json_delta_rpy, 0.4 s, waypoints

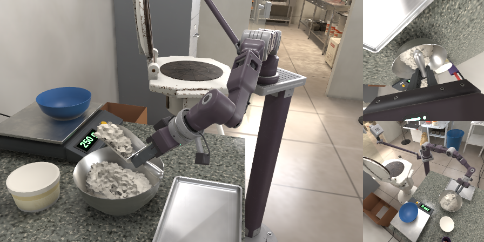R 692 155 162, 37 -57 -73, 91 39 16, 17. Camera 965 704 591, -51 -72 -46, -83 56 5

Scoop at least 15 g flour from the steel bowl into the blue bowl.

{"arm": {"position": {"x": 0.2, "y": -24.7, "z": 6.2}, "rotation": {"roll": 0.0, "pitch": 0.0, "yaw": 0.5}, "grip": 0.00}}
